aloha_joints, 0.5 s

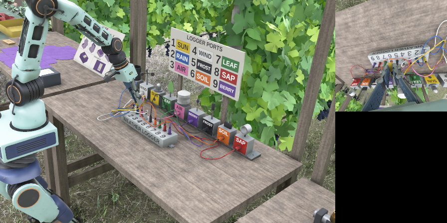R joints 70 14 63 126 141 -29 18, 480 -124 185, 37 -16 -92, -3 98 -19, 11. Torso joints 368. Base. Camera -453 -1362 922, 60 66 -45, 76 -65 5
[1.228, 0.247, 1.106, 2.201, 2.456, -0.515, 0.312, 0.08, 0.368, 0.000, 0.000, 0.000]

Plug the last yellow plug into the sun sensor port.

[1.439, 0.375, 1.420, 2.034, 2.360, -0.546, -0.430, 0.00, 0.368, 0.000, 0.000, 0.000]
